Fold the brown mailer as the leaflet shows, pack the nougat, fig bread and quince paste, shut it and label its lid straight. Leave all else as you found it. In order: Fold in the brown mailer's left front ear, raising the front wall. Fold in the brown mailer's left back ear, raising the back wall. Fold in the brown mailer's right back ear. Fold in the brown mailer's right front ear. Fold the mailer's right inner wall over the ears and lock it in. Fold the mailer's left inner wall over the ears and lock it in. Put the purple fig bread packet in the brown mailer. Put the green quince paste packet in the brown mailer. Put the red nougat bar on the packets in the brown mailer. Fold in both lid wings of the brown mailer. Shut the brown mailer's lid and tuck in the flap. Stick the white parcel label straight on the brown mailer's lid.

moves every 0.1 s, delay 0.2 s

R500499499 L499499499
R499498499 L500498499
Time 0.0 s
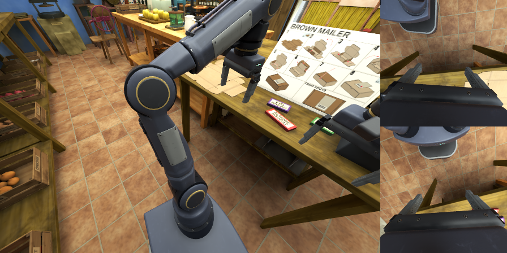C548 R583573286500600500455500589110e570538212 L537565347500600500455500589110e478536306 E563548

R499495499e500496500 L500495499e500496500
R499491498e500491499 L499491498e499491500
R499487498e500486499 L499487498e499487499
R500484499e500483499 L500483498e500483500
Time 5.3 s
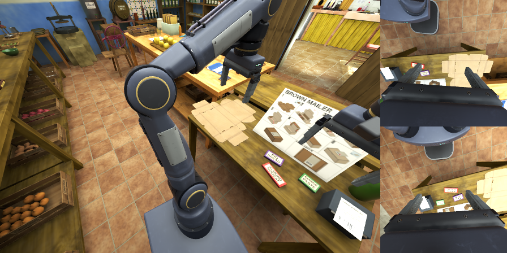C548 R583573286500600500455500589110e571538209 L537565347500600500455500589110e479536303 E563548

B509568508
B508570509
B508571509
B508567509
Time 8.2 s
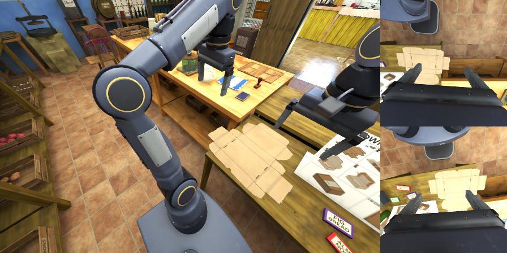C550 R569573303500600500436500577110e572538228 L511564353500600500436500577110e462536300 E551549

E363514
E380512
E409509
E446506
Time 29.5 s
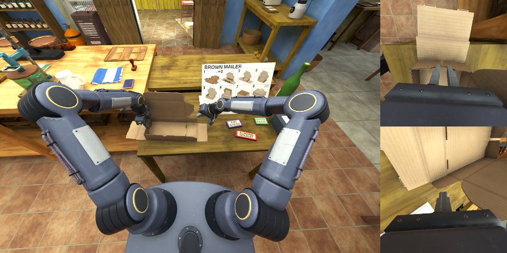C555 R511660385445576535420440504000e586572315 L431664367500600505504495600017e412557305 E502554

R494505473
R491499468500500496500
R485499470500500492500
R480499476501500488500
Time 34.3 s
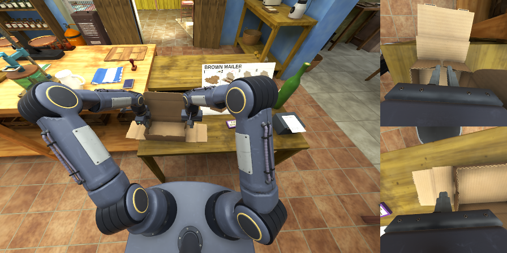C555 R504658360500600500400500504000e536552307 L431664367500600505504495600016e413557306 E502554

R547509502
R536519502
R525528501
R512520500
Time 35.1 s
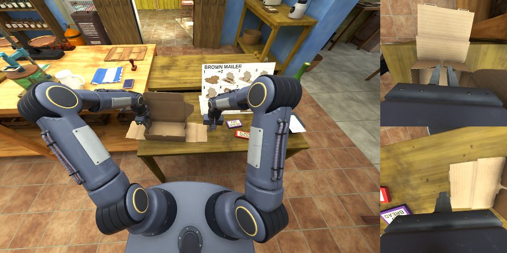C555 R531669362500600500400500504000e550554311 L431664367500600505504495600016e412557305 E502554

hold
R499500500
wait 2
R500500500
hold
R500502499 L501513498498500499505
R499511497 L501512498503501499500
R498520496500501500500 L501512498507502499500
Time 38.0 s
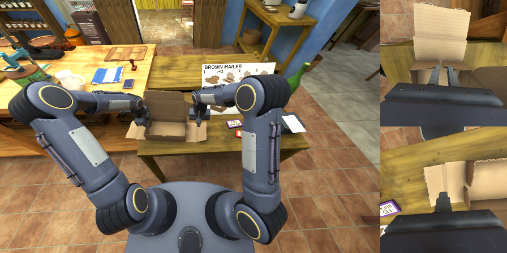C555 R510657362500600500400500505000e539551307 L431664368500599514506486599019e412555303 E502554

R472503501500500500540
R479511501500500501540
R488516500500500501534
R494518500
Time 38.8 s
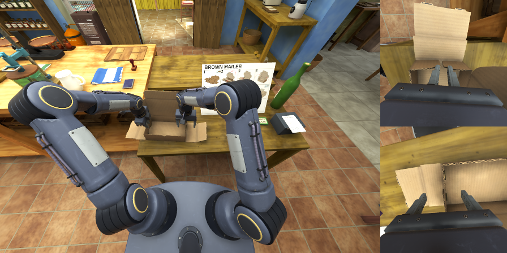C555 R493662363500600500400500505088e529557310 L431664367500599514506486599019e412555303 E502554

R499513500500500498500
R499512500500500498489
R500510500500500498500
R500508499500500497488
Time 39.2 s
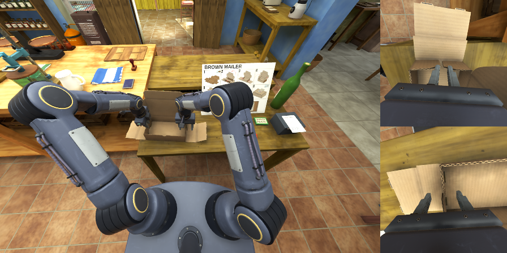C555 R492668363502600500400502506064e525561312 L431664367500599514506486599019e412555303 E502554

R499505499
R498504499500500498486
R500502500
R501500500500500499472
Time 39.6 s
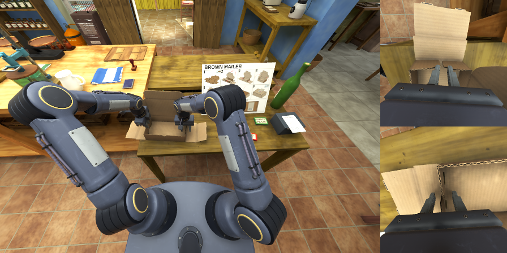C555 R492672363506600500400506506042e523563313 L431664367500599514506486599019e412555303 E502554

R503499500500500500500
R504499499
hold
L501512497
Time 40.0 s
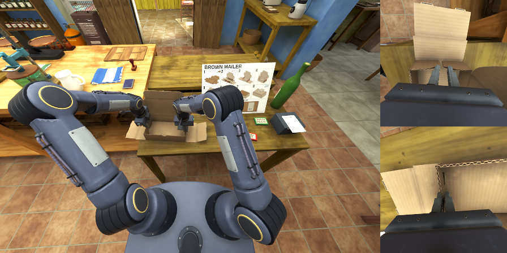C555 R492673363507600500400507506005e522564313 L431664367500599514506486599019e412555303 E502554

hold
hold
R502501499500500497531
hold
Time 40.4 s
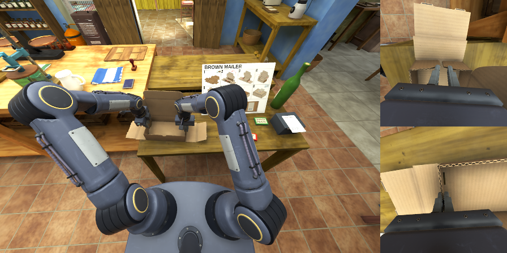C555 R492672363504600500400504506004e524563313 L431664368500599514506486599019e412555303 E502554

hold
hold
hold
hold
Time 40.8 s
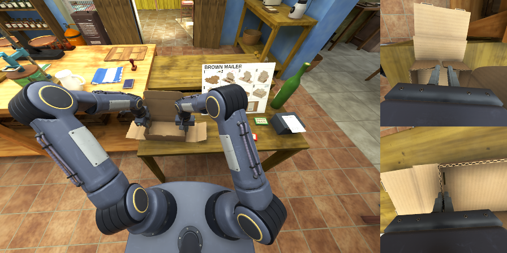C555 R493672363504600500400504506010e524563313 L431664367500599514506486599019e412555303 E502554

hold
hold
hold
hold
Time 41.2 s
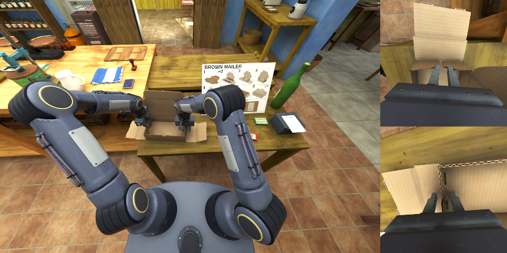C555 R493673363507600500400507506035e522564313 L431664367500599514506486599019e412555303 E502554

R500488500500500501500
R500468500500500503500
R506458499500500505466
R516462498500500505500
R529475498500500503500
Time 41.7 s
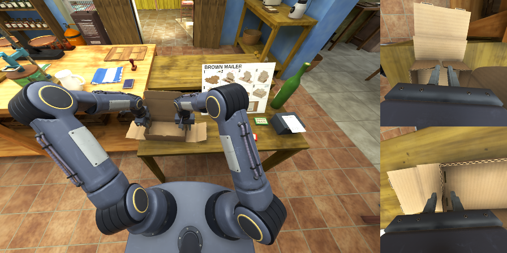C555 R493666363505600500400505506035e525560311 L431664367500599513506487599019e412555303 E502554

R540491497
R548500497
R549503497
R548505497
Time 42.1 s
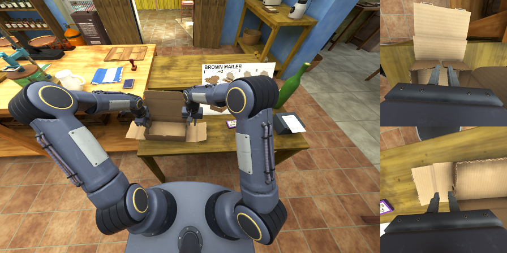C555 R504655362500600500400500506015e537552307 L431664368500599514506486599019e412555303 E502554

R548507497
R538517497
R520534498
R505534499
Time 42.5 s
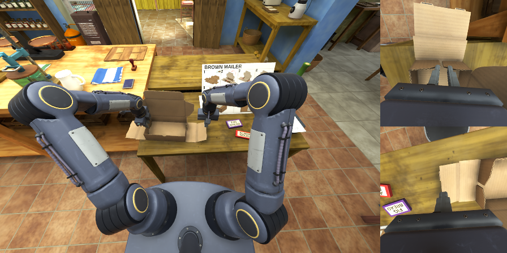C555 R525658361500600500400500506000e548549305 L431664367500599514506486599019e412555303 E502554

R500518500
hold
R500499499
hold
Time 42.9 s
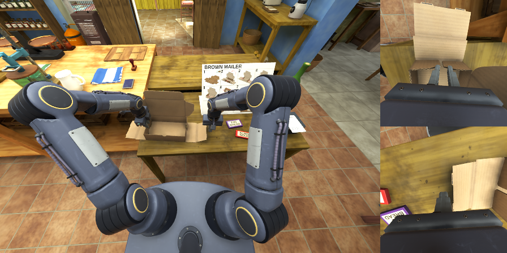C555 R531669361500600500400500506000e549554310 L431664367500599513506487599019e412555302 E502554

R499500500
R497501500 L500512497498499499500
R497504499
R497507499
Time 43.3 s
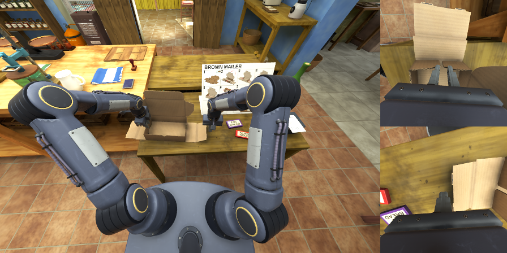C555 R531669361500600500400500506000e549554311 L431664367500599514506486599019e412555303 E502554

R495507500 L500512497498500500500
R490504501
R487497500
R489488499
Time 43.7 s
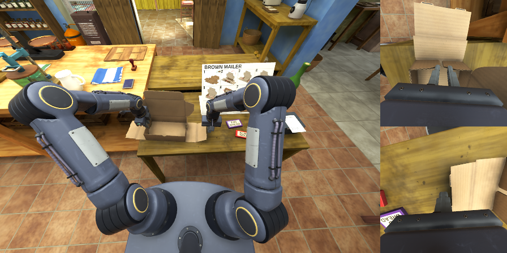C555 R529672361500600500400500506000e548555312 L431664367500599513505487599019e412555303 E502554

R489482499
R487481500
R485483500
R482486501
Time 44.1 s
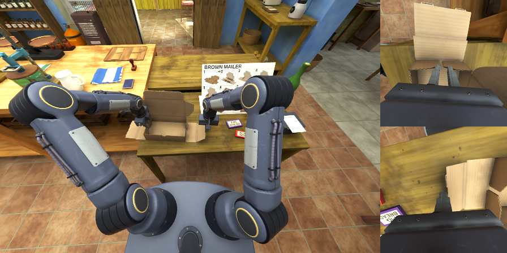C555 R524668361500600500400500506000e545553310 L431664367500599513505487599019e412555303 E502554

R479486501
R477484501
R475483501500500500540
R472484501500500500540
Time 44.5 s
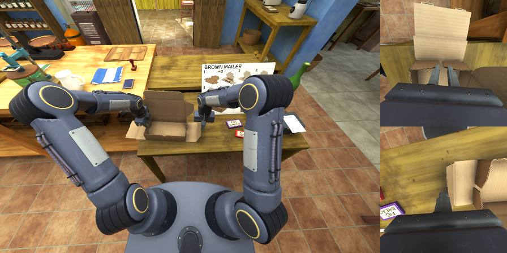C555 R517661362500600500400500506000e542552308 L431664367500599513505487599019e412555303 E502554

R468487501500500501540
R466491501500500501540
R470498501500500500540
R475507501501500500540
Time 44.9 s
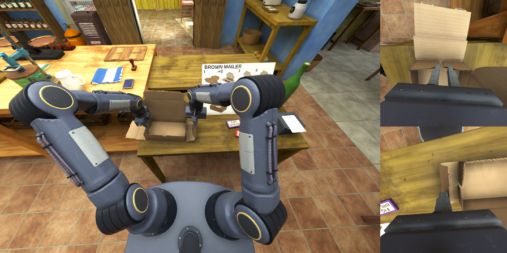C555 R505654362500600500400500506000e537551306 L431664367500599513505487599019e412555303 E502554

R483515500501500500540
R491518500500499500540
R496519500500499500529
R499518499500500500500
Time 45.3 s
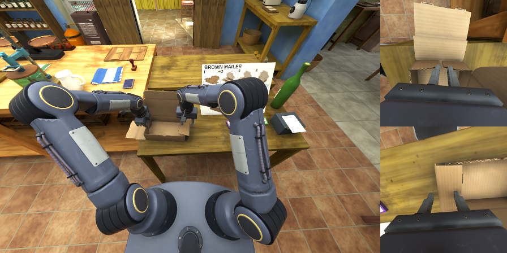C555 R494656363500600500400500506058e530555308 L431664367500599513505487599019e412555303 E502554

R500517499500500500491
R500517499500500499500
R499515500500500498477
R499513500500500497500
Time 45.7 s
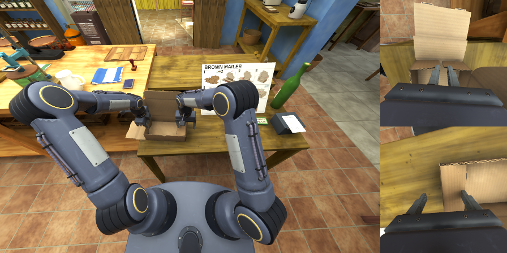C555 R493664363500600500400500505087e527558311 L431664367500599513505487599019e412555303 E502554

R500511500500500497467
R500510500500500497500
R500507500500500497482
R500505499
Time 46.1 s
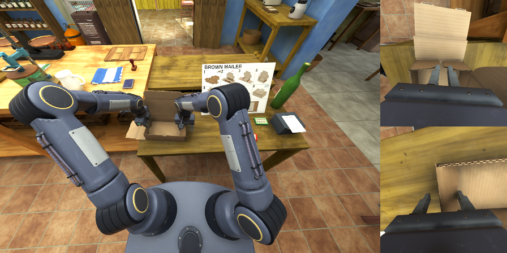C555 R492670363503600500400503505060e524562313 L431664367500599513505487599019e412555303 E502554

R503504499500500498485
hold
R508502499499500498470
R509501499
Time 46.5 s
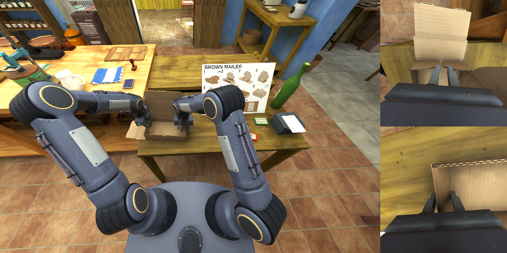C555 R490672363505600500400505505030e522564313 L431664367500599513505487599019e413555303 E502554

R507501499
hold
hold
hold
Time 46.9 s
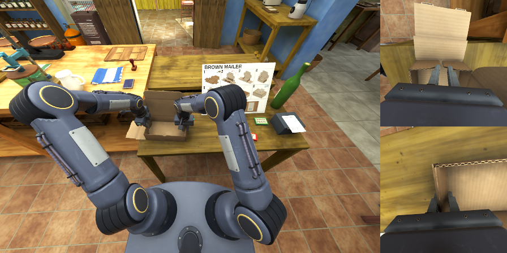C555 R491672363503600500400503505020e523563313 L431664367500599513505487599019e412555303 E502554

hold
hold
hold
R506503499499500490500
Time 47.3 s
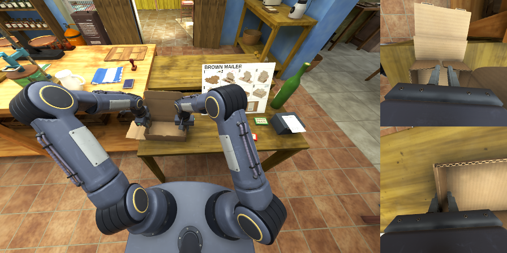C555 R492672363503600500400503505017e524563313 L431664367500599513505487599019e412555303 E502554

R507505499499500485500
R507506499499500482500
R507507499499500481500
R506507499499500481500
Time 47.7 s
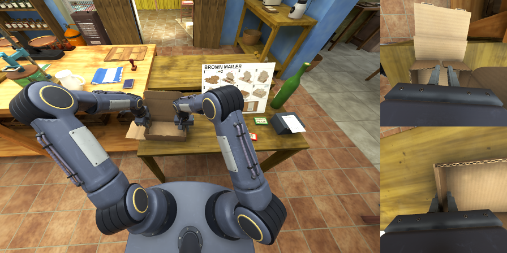C555 R492672363509600500401509506016e520564313 L431664368500599513505487599019e412555303 E502554

R506507499499500481500
R505507499499500485500
R504507499499500489513
hold
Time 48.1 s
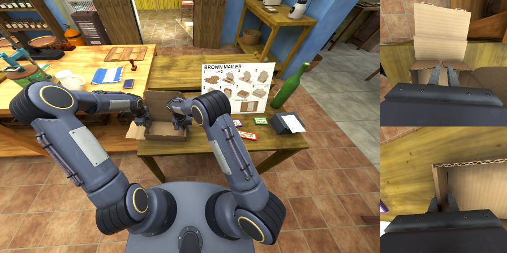C555 R493672363525597499403525506021e512568312 L431664368500599513505487599019e412556303 E502554

hold
hold
hold
hold
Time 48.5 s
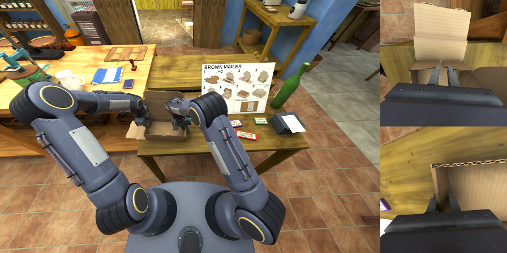C555 R494673363528596499404529505032e511570312 L431664368500599513505487599019e412555303 E502554

hold
hold
R500500499500500507494
R498499499501500515500
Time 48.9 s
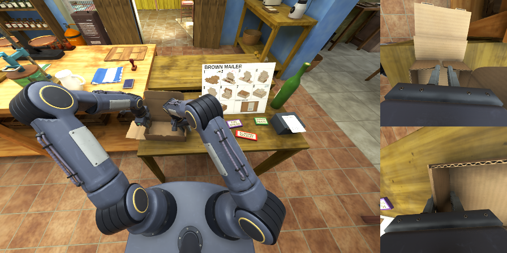C555 R494674363533594498406533505034e509571311 L431664368500599513505487599019e412555303 E502554

R495497500501500518500
R495495500501500517472
R499495500501500511500
R502497499
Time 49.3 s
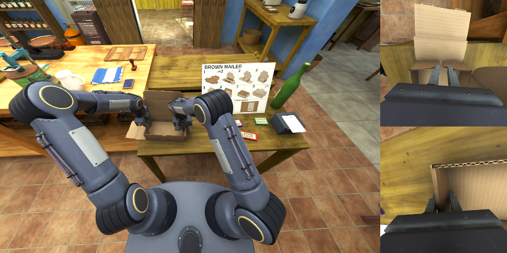C555 R493674363517599499402517506028e517567312 L431664367500599513505487599019e412555303 E502554

hold
hold
hold
hold
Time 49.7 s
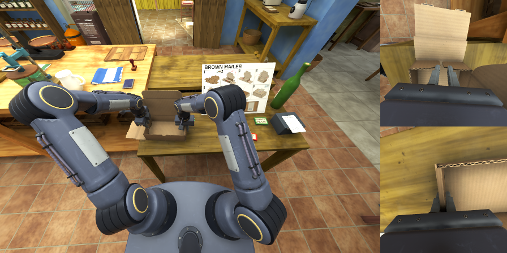C555 R492672363505600500400505506010e523563313 L431664367500599513505487599019e412555303 E502554

hold
hold
R501500499500500498510 L501512497497500499500
R500500499500500498509 L501512497495500499500
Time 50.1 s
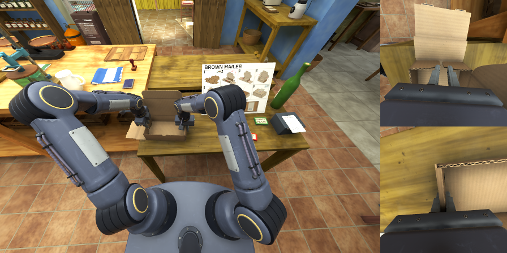C555 R492672363505600500400505506009e523563313 L431664367500599513505487599019e412555303 E502554

L501512496494500500500
R501499499500500498481 L501512496495500500500
hold
R502500499 L501512496497500500500
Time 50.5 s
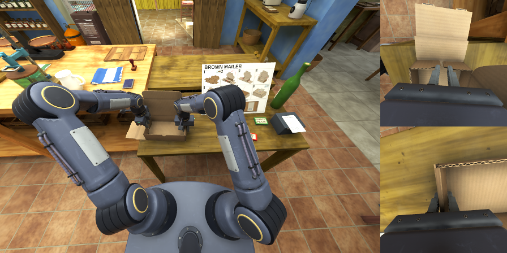C555 R492673363506600500400506506019e522564313 L431664367500600509505491599018e412556304 E502554

hold
hold
R502500499
hold
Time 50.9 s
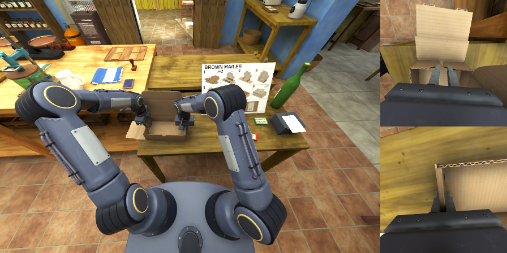C555 R492672363505600500400505506010e523563313 L431664367500600507505493600018e413557304 E502554

hold
R503501501499499492500
R504503501499499487500
R505505501499500482500
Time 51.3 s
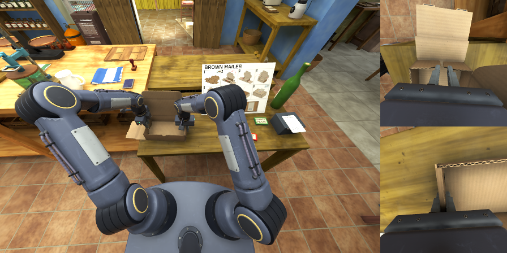C555 R492672363505600500400505506009e523563313 L431664367500600507505493600018e413557304 E502554

R505506500499500480500
R505506500499500480500
R505505499499500480500
R504504499499500484500
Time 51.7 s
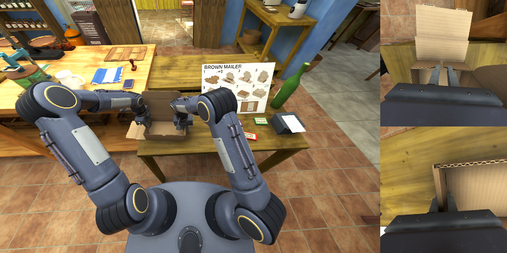C555 R493673364517599500402517505016e516566313 L431664368500600507505493600018e412557305 E502554

R503504499499500489513
R502504499
hold
hold
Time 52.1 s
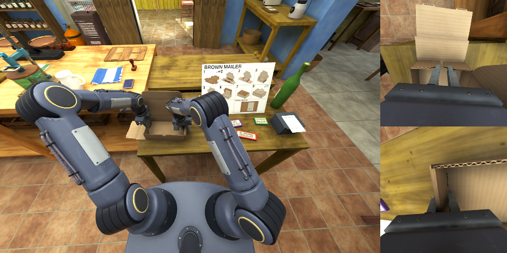C555 R494673364526597499404526505022e512569312 L431664368500600507505493600018e412557305 E502554

hold
hold
hold
hold
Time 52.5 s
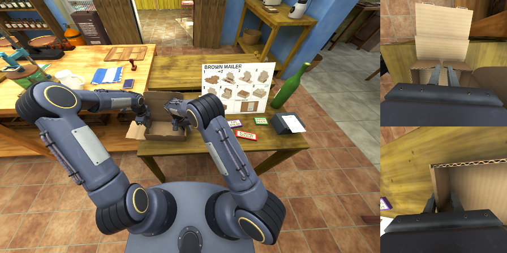C555 R495674363532595498405532505034e509571312 L431664367500600507506493600018e412557305 E502554

L500500499500500500500
hold
hold
hold
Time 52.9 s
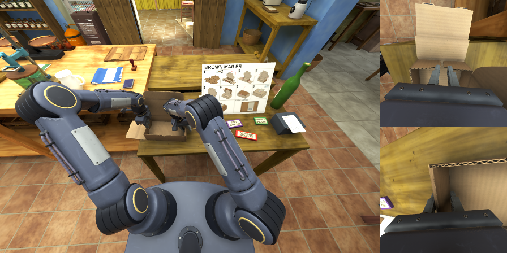C555 R495674363534594498406534505033e509572311 L431663367500600507506493600019e413556304 E502554

L501499499500500500500
hold
hold
hold
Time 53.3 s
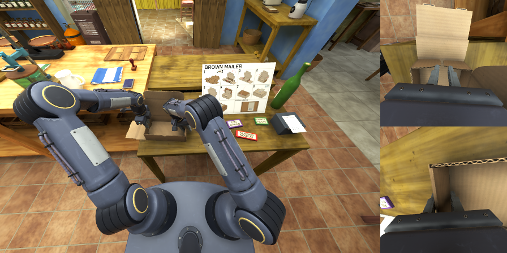C555 R495673363534594498406534505034e509572311 L432663367500600507506493600021e413556303 E502554

hold
R498500499501499508495 L500507498497500500503
R496499499501499516500 L499513497494499500500
R495497500501499519500 L500514496493499500500
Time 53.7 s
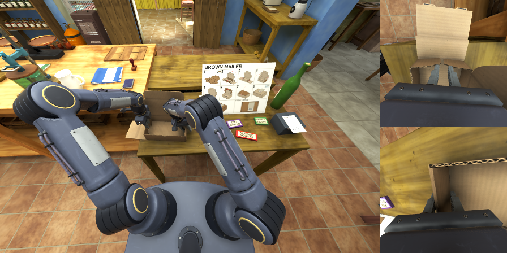C555 R495674363533594498406533505033e509571311 L432663367500600507506493600021e413556303 E502554

R496496501501500517500 L500513496494500500500
R497497501500500511500 L501512496496500499500
hold
hold
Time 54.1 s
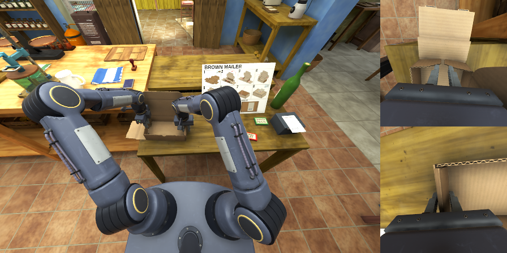C555 R492673363509600500400509504029e520565313 L431664367499600500505500600023e413558307 E502554

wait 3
R501499499
hold
hold
R502500499500500500471
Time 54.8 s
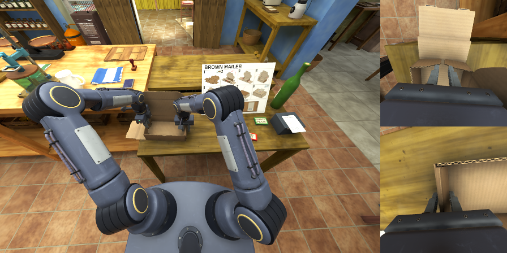C555 R492672364507600500400507504029e522564313 L431663367500600500505500600023e413558307 E502554

R503500499
hold
hold
hold
hold
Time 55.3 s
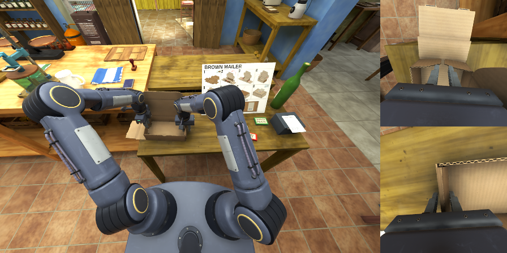C555 R493673363507600500400507504029e522564313 L431663367500600500505500600023e413558307 E502554

hold
hold
hold
hold
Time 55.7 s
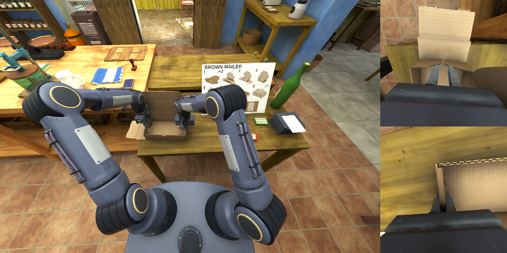C555 R492672364504600500400504504010e523564314 L431663367499600500505500600023e413559307 E502554

R504502499500500491500
R505504499500500486500
R506506499499500482500
R507506499499500479500
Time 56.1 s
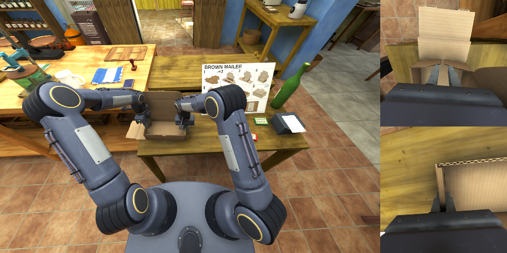C555 R492672364505600500400505504010e523564313 L431663367499600500505500600023e413559307 E502554

R507506499499500479500
R507506499499500480500
R506505499499500484500
R505504499500500488513
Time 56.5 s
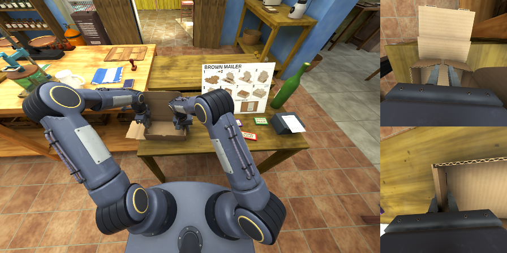C555 R493673364521598499402521505019e515568313 L431663367499600500505500600022e413559307 E502554

hold
hold
hold
hold
